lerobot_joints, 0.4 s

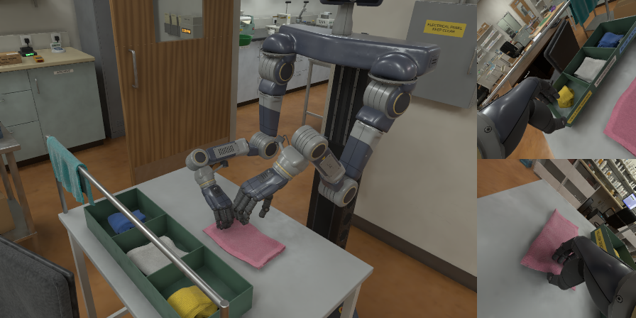R joints 7 10 2 79 42 -94 -96, 398 -127 17, 0 9 -100, 2 100 9, 30, tips 15 24 125, 21 69 126, 4 69 125, -13 68 122, -27 69 109. L joints -15 27 13 106 10 -93 -20, 517 116 244, 8 -4 -100, -90 42 -9, 43, tips 15 -18 124, 21 -76 125, 4 -76 125, -12 -76 122, -27 -78 109. Torso joints 677. Base. Camera 1069 623 794, -62 -63 -46, -73 68 4
{"right_j1.pos": 6.7, "right_j2.pos": 9.9, "right_j3.pos": 2.1, "right_j4.pos": 79.2, "right_j5.pos": 41.5, "right_j6.pos": -94.4, "right_j7.pos": -96.3, "right_grip.pos": 31, "right_thumb_x.pos": 15.2, "right_thumb_y.pos": 24.4, "right_thumb_z.pos": 124.7, "right_index_x.pos": 21.4, "right_index_y.pos": 69.1, "right_index_z.pos": 125.8, "right_middle_x.pos": 4.0, "right_middle_y.pos": 68.9, "right_middle_z.pos": 125.2, "right_ring_x.pos": -12.5, "right_ring_y.pos": 68.3, "right_ring_z.pos": 121.6, "right_little_x.pos": -27.5, "right_little_y.pos": 69.4, "right_little_z.pos": 109.1, "left_j1.pos": -15.3, "left_j2.pos": 27.3, "left_j3.pos": 13.4, "left_j4.pos": 106.2, "left_j5.pos": 9.7, "left_j6.pos": -93.4, "left_j7.pos": -19.8, "left_grip.pos": 45, "left_thumb_x.pos": 14.7, "left_thumb_y.pos": -18.1, "left_thumb_z.pos": 124.3, "left_index_x.pos": 21.0, "left_index_y.pos": -75.8, "left_index_z.pos": 125.1, "left_middle_x.pos": 4.1, "left_middle_y.pos": -75.8, "left_middle_z.pos": 125.1, "left_ring_x.pos": -12.5, "left_ring_y.pos": -76.3, "left_ring_z.pos": 121.9, "left_little_x.pos": -27.0, "left_little_y.pos": -78.2, "left_little_z.pos": 109.4, "t1.pos": 677.3, "forward.pos": 0.0, "left.pos": 0.0, "turn_left.pos": 0.0}

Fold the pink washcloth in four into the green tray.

{"right_j1.pos": 6.2, "right_j2.pos": 9.7, "right_j3.pos": 1.8, "right_j4.pos": 78.9, "right_j5.pos": 41.4, "right_j6.pos": -93.6, "right_j7.pos": -95.9, "right_grip.pos": 14, "right_thumb_x.pos": 15.4, "right_thumb_y.pos": 32.5, "right_thumb_z.pos": 123.8, "right_index_x.pos": 21.4, "right_index_y.pos": 58.8, "right_index_z.pos": 125.0, "right_middle_x.pos": 4.0, "right_middle_y.pos": 61.1, "right_middle_z.pos": 125.1, "right_ring_x.pos": -12.5, "right_ring_y.pos": 60.2, "right_ring_z.pos": 121.6, "right_little_x.pos": -27.4, "right_little_y.pos": 61.3, "right_little_z.pos": 109.1, "left_j1.pos": -15.3, "left_j2.pos": 27.4, "left_j3.pos": 13.4, "left_j4.pos": 106.2, "left_j5.pos": 9.6, "left_j6.pos": -93.5, "left_j7.pos": -19.7, "left_grip.pos": 45, "left_thumb_x.pos": 14.8, "left_thumb_y.pos": -17.8, "left_thumb_z.pos": 124.3, "left_index_x.pos": 20.9, "left_index_y.pos": -75.9, "left_index_z.pos": 125.0, "left_middle_x.pos": 4.1, "left_middle_y.pos": -75.8, "left_middle_z.pos": 125.0, "left_ring_x.pos": -12.5, "left_ring_y.pos": -76.3, "left_ring_z.pos": 121.9, "left_little_x.pos": -27.0, "left_little_y.pos": -78.3, "left_little_z.pos": 109.4, "t1.pos": 677.0, "forward.pos": -0.1, "left.pos": 0.0, "turn_left.pos": 0.0}
